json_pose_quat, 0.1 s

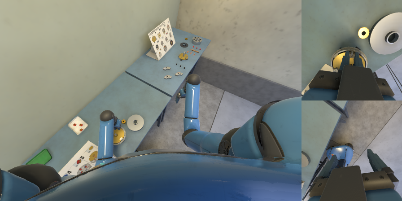R 475 -324 179, 0 0 -100, 0 -100 0, 94. L 380 196 74, 0 0 -100, -24 -97 0, 17. Base. Camera 97 -11 895, 50 -8 -86, -17 -99 0
{"right": {"position": [0.475, -0.324, 0.179], "rotation": [0.000, 1.000, 0.000, 0.001], "gripper": 0.094}, "left": {"position": [0.380, 0.196, 0.074], "rotation": [0.000, -0.993, 0.119, -0.001], "gripper": 0.017}, "base": [0.000, 0.000, 0.000]}

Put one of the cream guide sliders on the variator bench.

{"left": {"position": [0.380, 0.196, 0.083], "gripper": 0.008}}
